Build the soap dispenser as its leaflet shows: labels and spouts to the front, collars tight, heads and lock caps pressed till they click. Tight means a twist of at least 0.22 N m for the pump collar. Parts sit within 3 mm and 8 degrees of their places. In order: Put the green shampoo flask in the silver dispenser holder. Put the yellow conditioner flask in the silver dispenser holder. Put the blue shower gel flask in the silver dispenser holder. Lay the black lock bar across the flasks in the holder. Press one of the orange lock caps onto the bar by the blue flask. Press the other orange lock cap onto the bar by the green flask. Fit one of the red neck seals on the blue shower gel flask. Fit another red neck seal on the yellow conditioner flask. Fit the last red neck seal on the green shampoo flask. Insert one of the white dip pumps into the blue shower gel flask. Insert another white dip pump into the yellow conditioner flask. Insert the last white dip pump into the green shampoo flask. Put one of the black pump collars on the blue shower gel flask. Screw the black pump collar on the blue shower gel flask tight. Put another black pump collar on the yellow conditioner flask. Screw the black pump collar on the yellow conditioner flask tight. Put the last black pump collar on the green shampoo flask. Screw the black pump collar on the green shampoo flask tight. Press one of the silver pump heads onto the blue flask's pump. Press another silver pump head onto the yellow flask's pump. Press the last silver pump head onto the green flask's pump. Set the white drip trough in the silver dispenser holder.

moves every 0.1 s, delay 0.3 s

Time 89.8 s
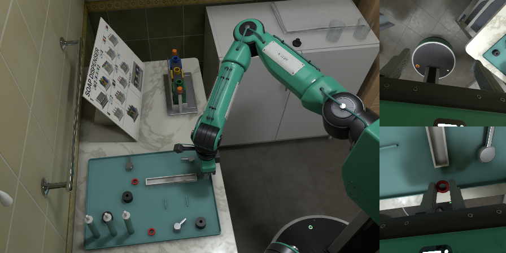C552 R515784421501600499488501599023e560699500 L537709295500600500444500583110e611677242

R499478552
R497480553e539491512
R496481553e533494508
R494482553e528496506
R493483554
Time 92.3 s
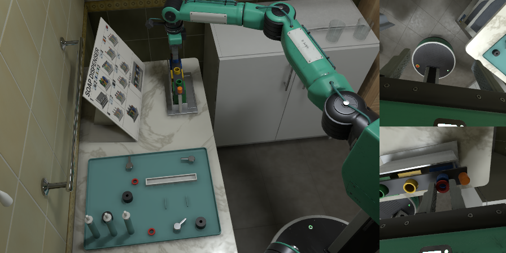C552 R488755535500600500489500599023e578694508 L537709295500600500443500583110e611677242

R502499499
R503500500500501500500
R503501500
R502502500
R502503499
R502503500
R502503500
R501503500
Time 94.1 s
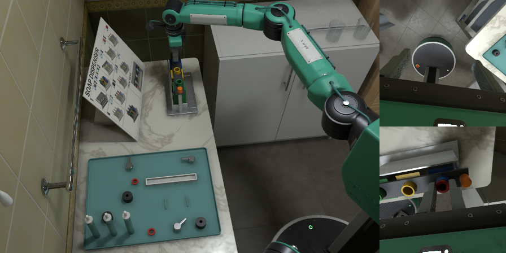C552 R489758535500600500490500599023e578694508 L537709295500600500444500583110e611677242

R502499499500500500509
hold
hold
R501493500
R501485499
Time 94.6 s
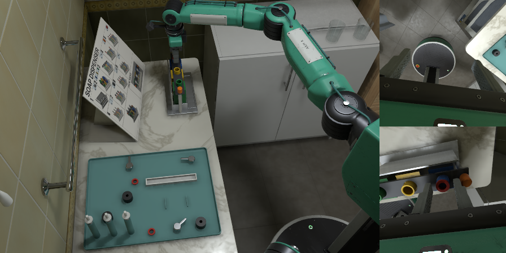C552 R489758535500600500490500599032e578694508 L537709295500600500443500583110e611677242

R498482488
R493486470500499500504
R489494455500499500503
R487500449500498500500
R486504447
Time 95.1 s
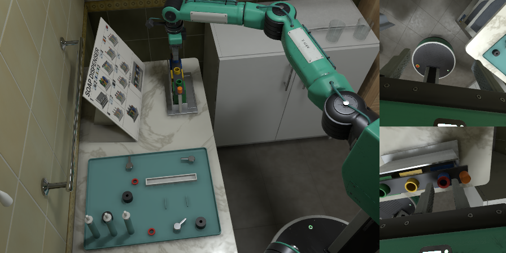C552 R488753532500600500490500599032e578693508 L537709295500600500443500583110e611677242

R486506445499498500500
R486507445499498500500
R486508446499497501500
R486509447500497501504
R487509447500498500500
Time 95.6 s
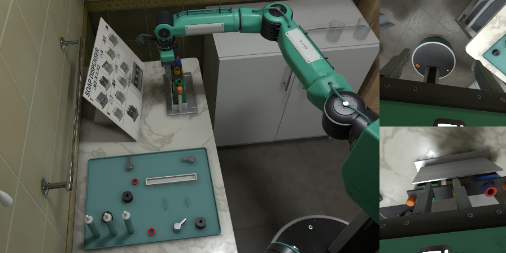C552 R480755505501600500486500599036e572694506 L537709295500600500443500583110e611677242

R486509447499498500504
R486510447499497500500
R487511447500497500500
R487512447500497501500
R487512448
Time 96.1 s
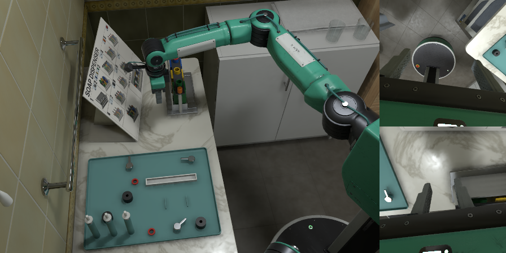C552 R472760477500600500482500598040e560698500 L537709295500600500444500583110e611677242

R486512447500498501500
R486512448500497500500
R487513448
R487515449500498500500e469511471
R487516449500498501500e469511468
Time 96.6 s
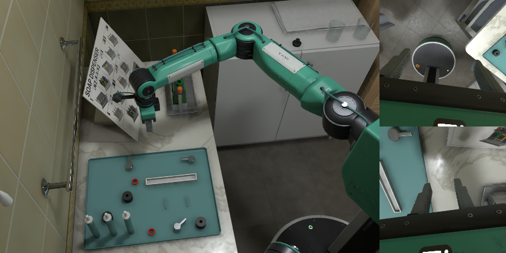C552 R464767450500600500477500597040e545705490 L537709295500600500444500583110e611677242

R487515450499498501500
R488518453499498501500
R490518461
R494516473500499500500
R498511486
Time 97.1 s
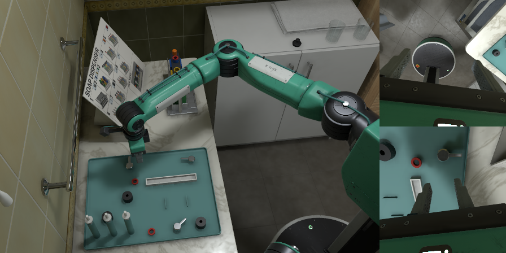C552 R456776424500600500474500597040e531711475 L537709295500600500444500583110e611677242

R500504495
R501500499500500501500
hold
hold
R502506499
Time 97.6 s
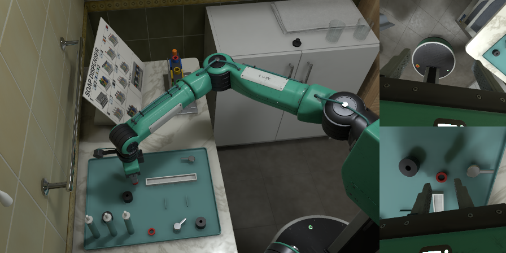C552 R453783414501600500473500596040e527714469 L537709295500600500444500583110e611677242

R503513498
R503519498
R502520499
R501516500
R501511500
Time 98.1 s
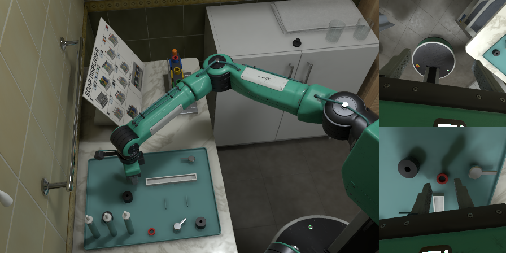C552 R454787413500600500473500596040e527716469 L537709295500600500443500582110e611677242

R501505500
hold
hold
R502498499500500500472
hold
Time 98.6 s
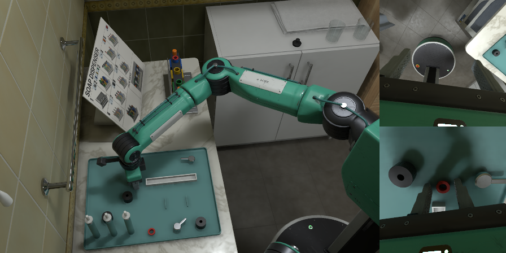C552 R453794413500600500473500596040e527718468 L537709295500600500444500583110e611677242

hold
R501499500
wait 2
R502487502
R503475505
R507465517500501500500
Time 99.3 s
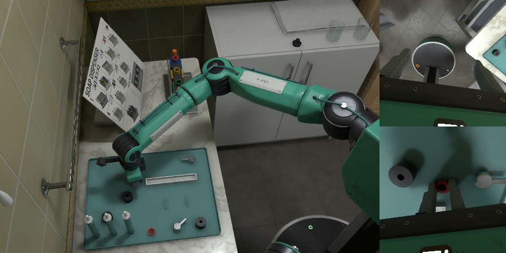C552 R454793413500600500473500596022e527718468 L537709295500600500443500583110e611677242

R512463531500502500500
R516465542500502500500
R517470545500502500500
R518473548500502500500
R518477548500502499500
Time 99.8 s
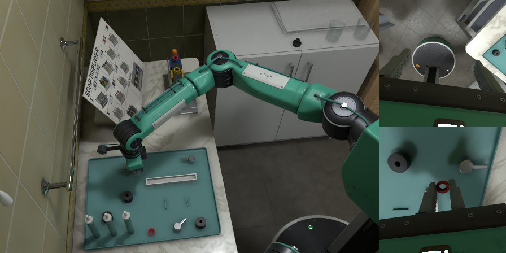C552 R457780422500600500474500597022e534711478 L537709295500600500444500583110e611677242

R519478550500503499500
R518479550
R519481551500502500500
R519483551500503500500
R519483552501503500500
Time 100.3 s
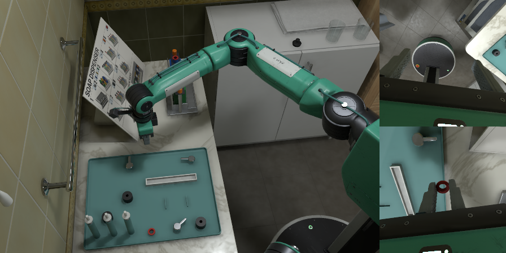C552 R466767447500600500478500598022e549703493 L537709295500600500443500582110e611677242

R519484551501503500500e527492516
R519485552500503500500
R519486552500503500500
R519487552
R519487553500502499500
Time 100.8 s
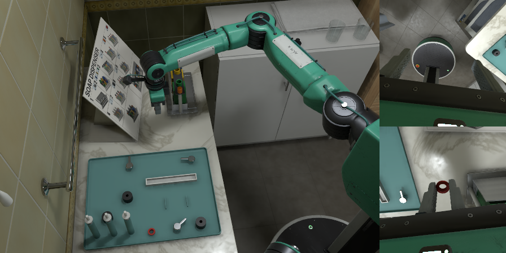C552 R475759474500600500483500599022e566697503 L537709295500600500443500583110e611677242

R519489553500503499500
R520491552e520498507
R519495549501502500500e516498505
R516499545e512497503
R512505531501501500500e506501502
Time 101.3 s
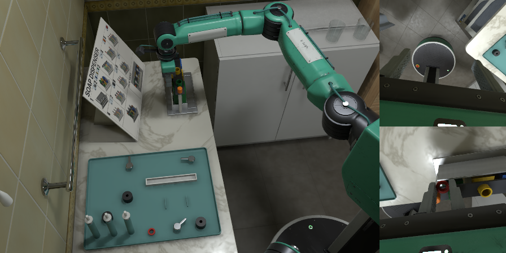C552 R485753502501600499487501599022e579693508 L537709295500600500443500583110e611677242

R506508515e502502501
R503507506e499499499
Re498500499
hold
hold
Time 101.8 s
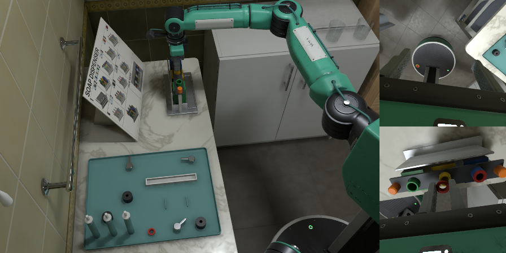C552 R490755519501600500489500599022e583692509 L537709295500600500443500582110e611677242

hold
R501501499
R501503499500501500500
R502503499
R502503500
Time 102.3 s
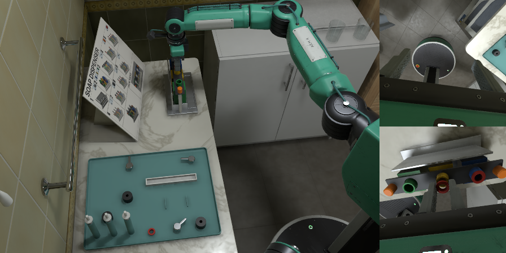C552 R491756519500600500489500599022e583693509 L537709295500600500444500583110e611677242

R502503500
R501504500
R501504499
R501505499
R501499500
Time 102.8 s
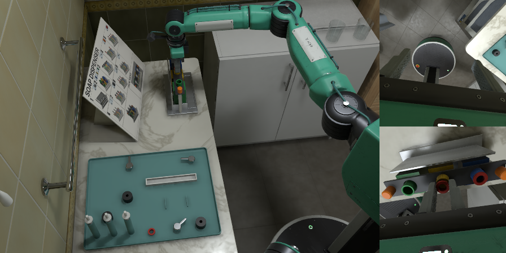C552 R491758519500600500490500599022e583693509 L537709295500600500443500583110e611677242

hold
hold
hold
hold
hold
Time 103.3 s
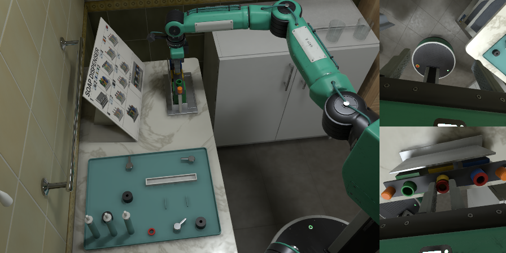C552 R490758519501600500490500599022e583693509 L537709295500600500444500583110e611677242

R502499499500500500515
R502499499500500500510
hold
hold
hold
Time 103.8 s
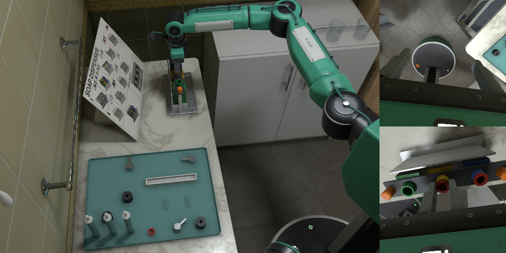C552 R491758519501600500490500599034e583693509 L537709295500600500444500583110e611677242

R501492499
R501483497
R499481483
R497485464500500501504
R495492450
R495497444
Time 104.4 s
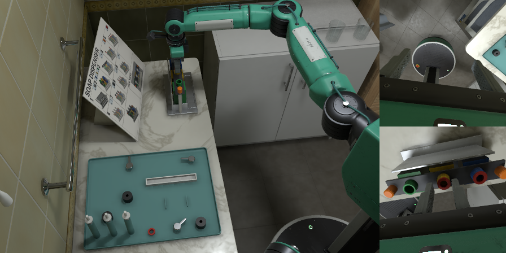C552 R490754518501600500490500599032e583692509 L537709295500600500443500583110e611677242

R495500443
R494501442499500500505
R494502443
R495503443
R495504444
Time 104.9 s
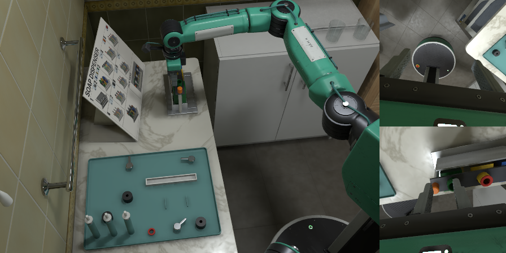C552 R487752491500600500490500599037e578692508 L537709295500600500443500582110e611677242

R495505443
R495506444
R495506443499500500503
R494506444
R494506443500500501497
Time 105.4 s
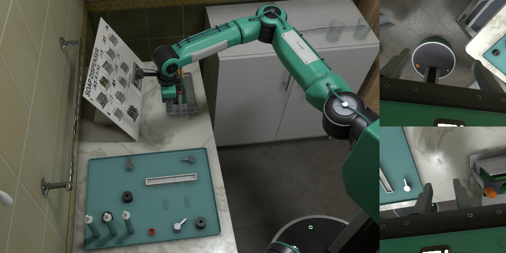C552 R483755462500600500490500599037e565696503 L537709295500600500443500583110e611677242

R495507444
R495508444
R495509444
R495510445e465514469
R495510445e466513466
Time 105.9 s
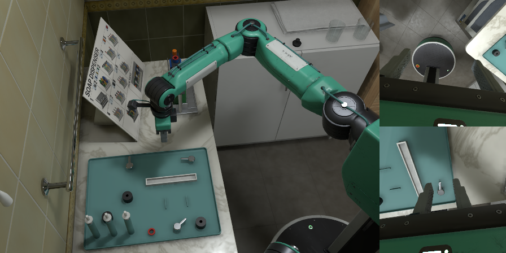C552 R479759432500600500490500600036e548703492 L537709295500600500444500583110e611677242

R494510444e468513465
R495512444e469513462
R494513445e471514460
R495515445
R495517446
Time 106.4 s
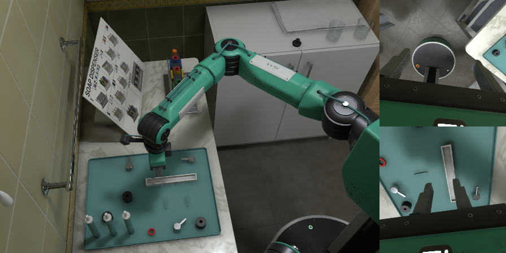C552 R476765403500600500490500600036e531710475 L537709295500600500443500583110e611677242

R495519448
R495522453
R497523464
R499522478
R501514491
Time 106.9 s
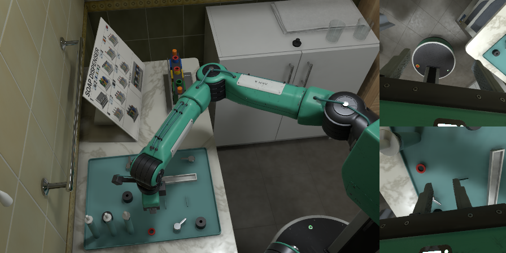C552 R472775375500600501490499600036e519718453 L537709295500600500444500583110e611677242

hold
hold
hold
R499506499499499500500
R498514499
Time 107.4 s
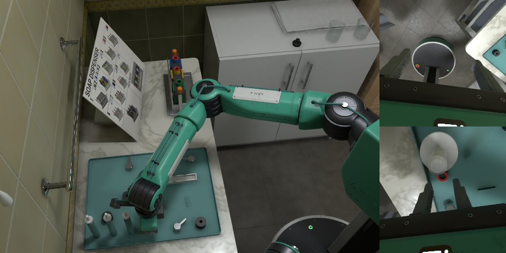C552 R471783367500600501490499600036e518721448 L537709295500600500444500583110e611677242

R499520500
R501520500e500505496
R502517500
R501511500
R501505500
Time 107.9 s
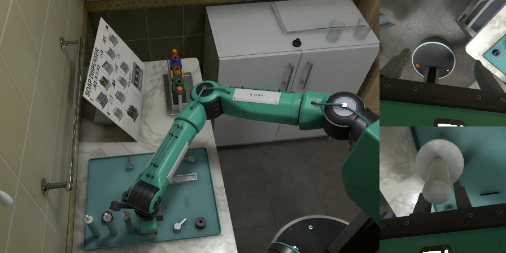C552 R470789367500600500489500599036e518724447 L537709295500600500443500582110e611677242

hold
hold
R502498500500500500477
hold
hold
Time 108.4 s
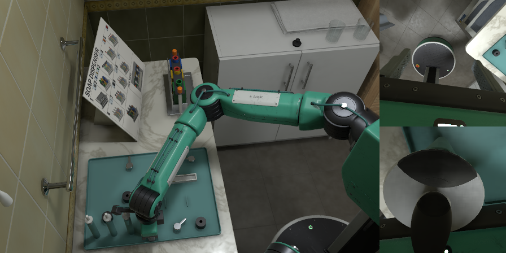C552 R470794367500600500489500599036e518725447 L537709295500600500443500583110e611677242

hold
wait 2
R501489502
R502479508
R505472523
R508471538
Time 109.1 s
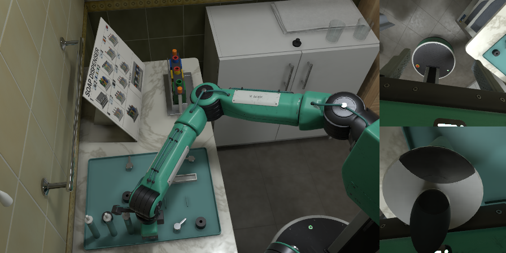C552 R470792368500600500489500599023e518724447 L537709295500600500443500583110e611677242

R509472548
R509475551
R509477551
R510477552
R510478552
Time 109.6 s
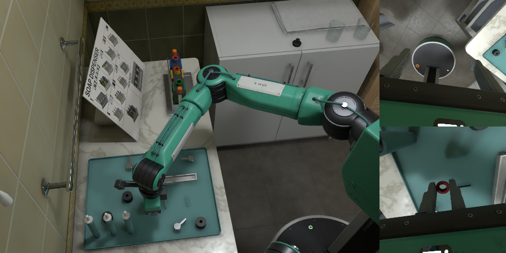C552 R474779387500600499489501599023e525717465 L538708295500600500444500583110e611677242

R510479553
R509480553
R509481553
R509481553
R510482553
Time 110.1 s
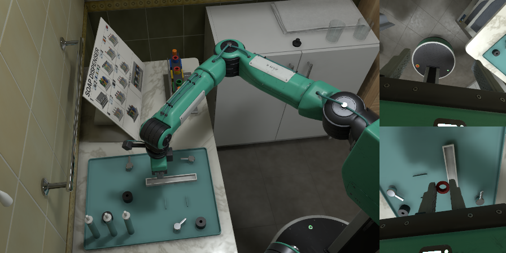C552 R478768414500600499489501599023e540708485 L537709295500600500443500583110e611677242

R510482554
R510483554
R509484554e530491519
R509484554501500500500e528492515
R509485554
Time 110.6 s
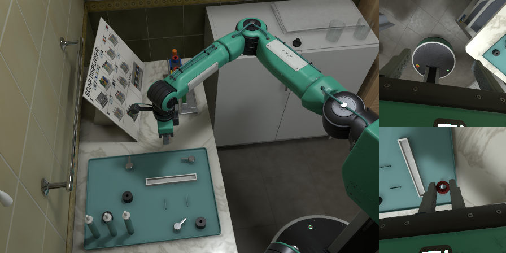C552 R483759442500600499489501599023e558699499 L537709295500600500443500583110e611677242

R510486555
R510487556
R510488556
R510491555
R510494554501500499500e519498506
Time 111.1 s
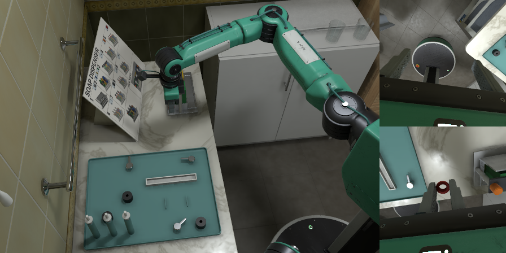C552 R487752471500600499489501599023e574693506 L537709295500600500443500583110e611677242

R509500551
R508506545
R506512531
R504514516
R502509504
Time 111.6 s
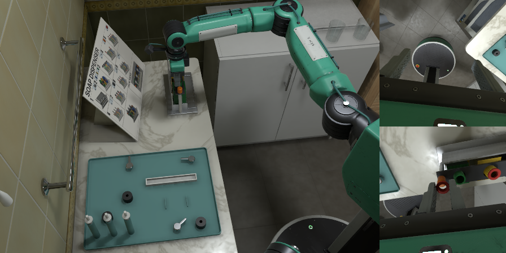C552 R492751498501600499489501599023e584691509 L537709295500600500443500583110e611677242

hold
R501499499
hold
hold
R502499500
R503500500
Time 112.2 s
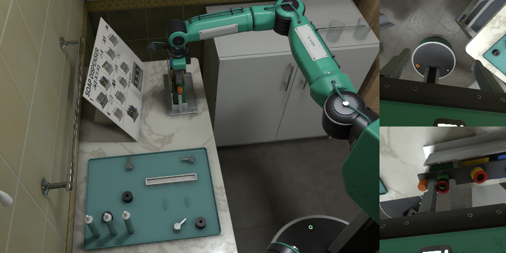C552 R492756502501600500489500599023e585691510 L537709295500600500443500583110e611677242

R503502500
R502504500
R501504500
R501504500
R501504499
R502504499
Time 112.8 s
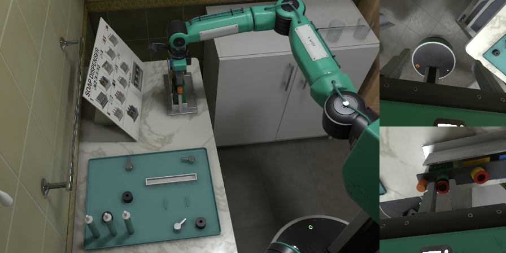C552 R493757502500600500489500599023e585691510 L537709295500600500443500583110e611677242

hold
R501499500
hold
hold
hold
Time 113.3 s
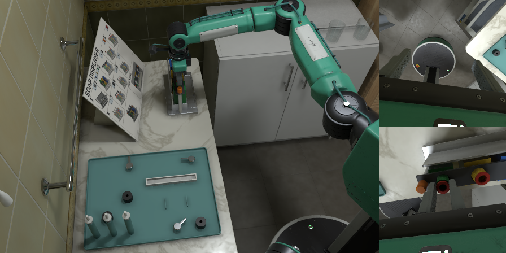C552 R493758502500600500489500599023e585691510 L538709295500600500443500582110e611677242

hold
hold
R502499500500500500514
R502499500500500500509
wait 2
R501496499
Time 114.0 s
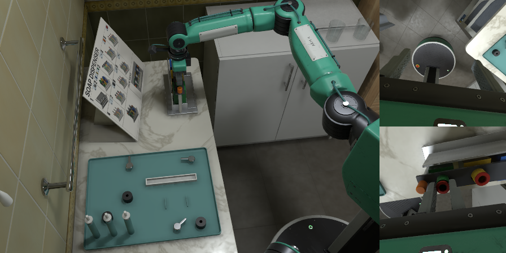C552 R492758502501600500489500599035e585691510 L537709295500600500444500583110e611677242

R501488498
R499480493
R495479477
R491482461
R487486451500500501500
